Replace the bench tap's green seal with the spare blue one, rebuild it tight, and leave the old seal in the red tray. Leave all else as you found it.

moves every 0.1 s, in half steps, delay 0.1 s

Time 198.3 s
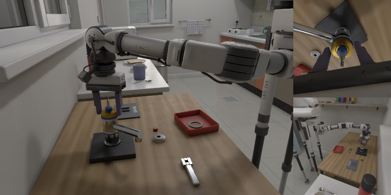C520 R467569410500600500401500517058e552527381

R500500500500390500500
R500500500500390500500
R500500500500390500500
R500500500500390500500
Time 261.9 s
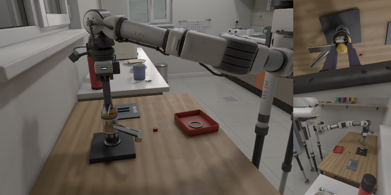C520 R468558410499600500488500599024e551523383

R500500500500502500500
hold
hold
R500500500500522500500
R500500500500540500500
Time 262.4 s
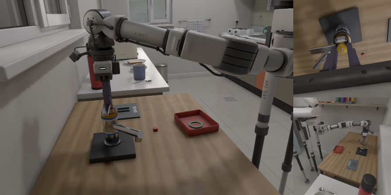C520 R468558410499600500496500600023e551523383

R500500500500532500500
R500500500500514500500
hold
hold
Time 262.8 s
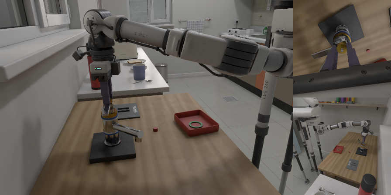C520 R468558410499600500511500599022e551523383

R500500500500498500512
hold
hold
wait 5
R500500500500492500500
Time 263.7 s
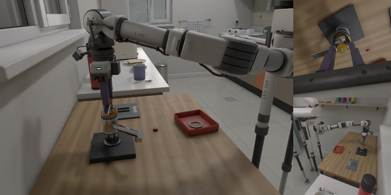C520 R468558410499600500511500599034e551523383

R500500500500454500500
R500500500500412500500
R500500500500388500500
R500500500500384500500
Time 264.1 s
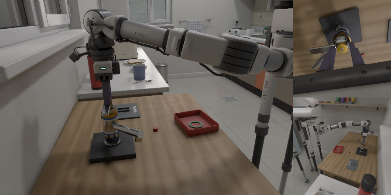C520 R468558410499600500480500598034e551523383

R500500500500382500500e500502500
R500500500500382500500
R500500500500382500500
R500498500500390500500
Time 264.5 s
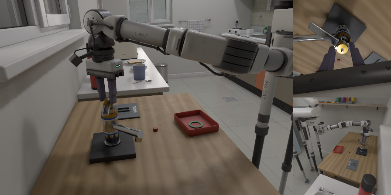C520 R468559410499600500414500552034e551523383

R500500500500428500500
hold
hold
hold
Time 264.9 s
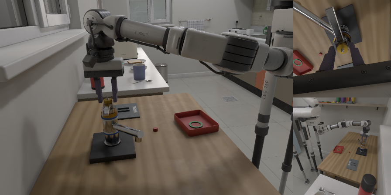C520 R468558410500600500400500502034e551522384

R500500500500500500478
hold
hold
hold
hold
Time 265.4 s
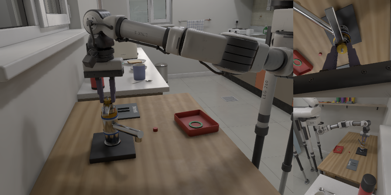C520 R467558410499600500400499502023e551522384

hold
R500500500500504500500
R500500500500522500500
R500500500500538500500
R500500500500530500500
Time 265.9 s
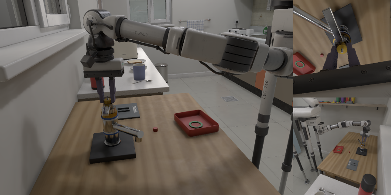C520 R467558410499600500401499511022e551522384

R500500500500514500500
hold
hold
R500500500500504500516
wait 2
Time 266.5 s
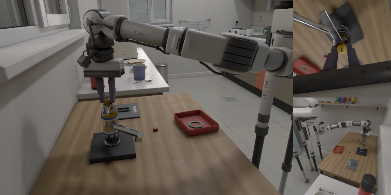C520 R467558410499600500402499520022e551522384

hold
R500500500500502500500
hold
R500496500
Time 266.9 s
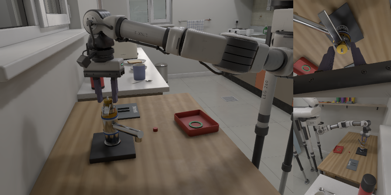C520 R467558410499600500402499521038e551522384

R500480500
R504460502
R511452508
R525458517500502500500
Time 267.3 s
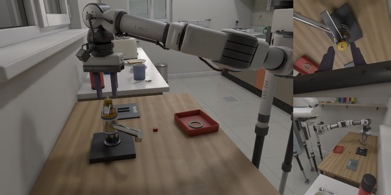C520 R468553410499600500402499521038e551520384

R542490528
R556526536500502500500e536492458
R563560540e538504452
R563576540501502498500
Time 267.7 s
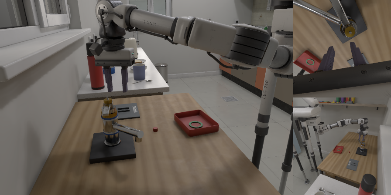C520 R477554416499600499403499522038e555517380

R563586540
R560586540501502498500
R563584540500502500500
R560584540500502500500
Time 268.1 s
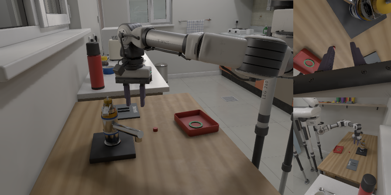C520 R490571424500600499403500523038e561523372

R558582539
R556578536501502498500
R546560528
R532542521
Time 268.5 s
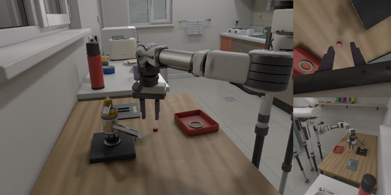C520 R502588432500600499403500525038e564530367

R515520510
R505508503500502500500
R500500500
hold
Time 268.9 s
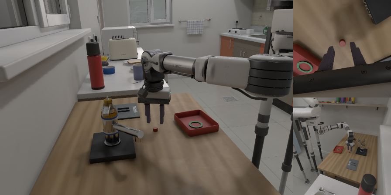C520 R505592434500600499403500525038e564532366

R499502502502500501494
R500512500
R500524500
R500530500
R500530500
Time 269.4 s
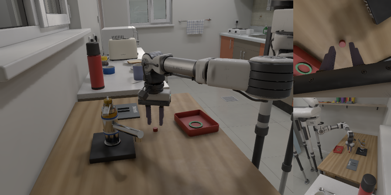C520 R505594434499600500403500525032e565533366

R500526500
R500518500
hold
R500502500
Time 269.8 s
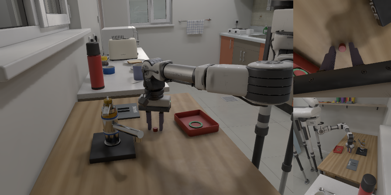C520 R504599434499600500403500525032e564536366

hold
hold
R500500500500500500468
hold
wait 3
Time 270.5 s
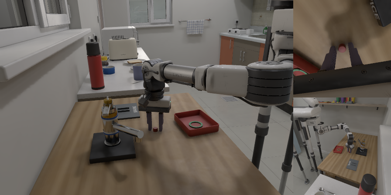C520 R504599434499600500403499525022e564536366

hold
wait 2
R500492500
R500478500
R493458496
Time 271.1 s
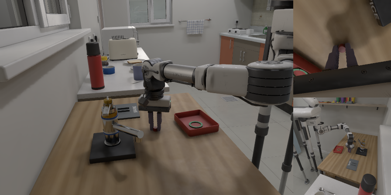C520 R504598434499600500403499525017e564536366

R485436490
R472424481
R457420471
R444422464
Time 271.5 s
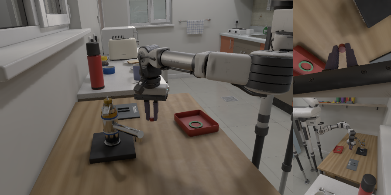C520 R499583430499600500403499526017e564528367

R441424462
R441424462
R441424462
R441424462
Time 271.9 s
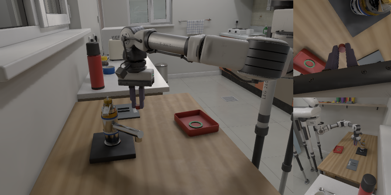C520 R488569424500600500403500526017e562523371

R441424462
R440430460
R438440459498500499500
R442460461
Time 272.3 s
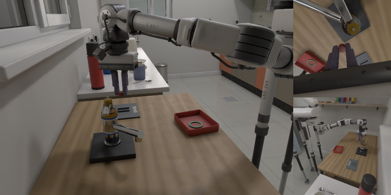C520 R476554416500600501403499526017e557517378

R452480471
R470494480
R487500491
hold
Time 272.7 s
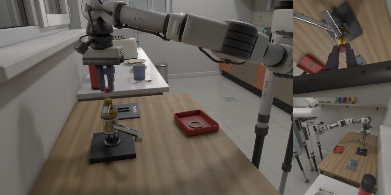C520 R468550411500600500403500526017e552515386

hold
R500500500
R500504500
R500514500
R500520500
R498518499
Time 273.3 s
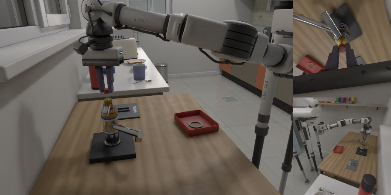C520 R468551411500600500403500526017e551516386

R500514500
R500514500
R500510500
hold
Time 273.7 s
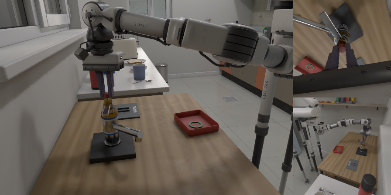C520 R467554410500600500403500526017e552517385

hold
R500512500
R500520500
R500530500
R500538500501500498500
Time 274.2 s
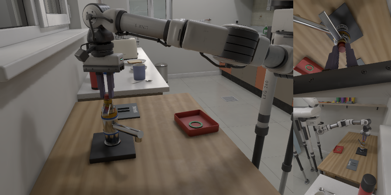C520 R467555410499600500403499526017e552518385

R500538500
hold
hold
R500526500
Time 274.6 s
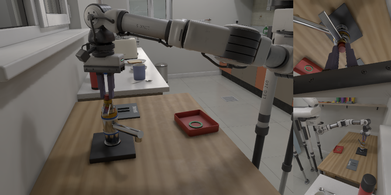C520 R467555410498600500403498525017e552518384

R500514500
R500504500
R500496500
R500494500
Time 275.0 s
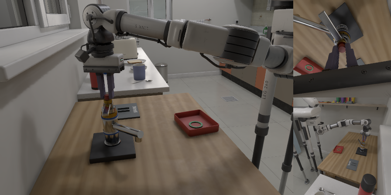C520 R467555410499600500403499525017e552518385

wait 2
R500492500500500500540
R500492500500500500540
R500492500499500502540
R500492500499500502540
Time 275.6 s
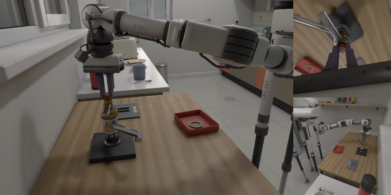C520 R467555410500600500403500526017e552518385

R500492500500500500540
R500492500500500500540
R500492500500500500540
R500500500500500500530
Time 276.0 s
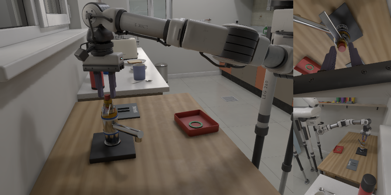C520 R467554410499600500403499525037e552517385

hold
hold
R502490501
R503472499
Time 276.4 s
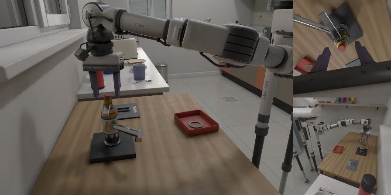C520 R467554410499600500403499525059e552517385

R517462502
R539466507
R567474510
R588484512
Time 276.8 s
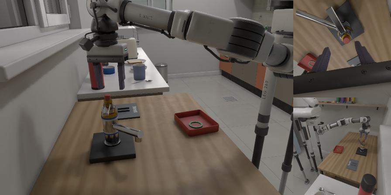C520 R473547411499600500403499525059e554514383

R600490516
R602492517
R587494514
R567496510
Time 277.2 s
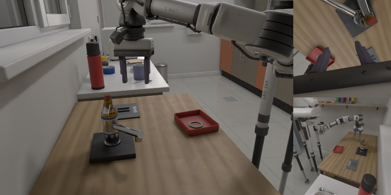C520 R493546414499600500403499526059e566511371

R539498507
R517498502
R504500502
hold
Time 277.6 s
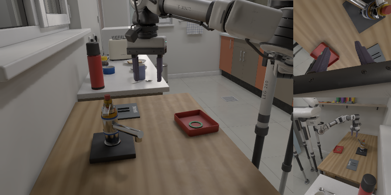C520 R500545415499600500403500525059e572511367

hold
R500500500
hold
hold
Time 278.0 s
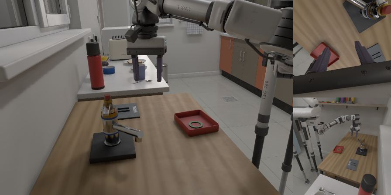C520 R500545415500600500403500525059e572511367

hold
hold
hold
hold
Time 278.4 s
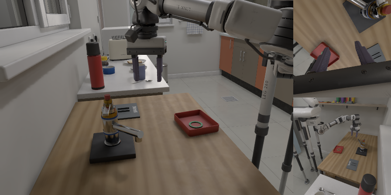C520 R500545415500600500403500525059e572511367

done
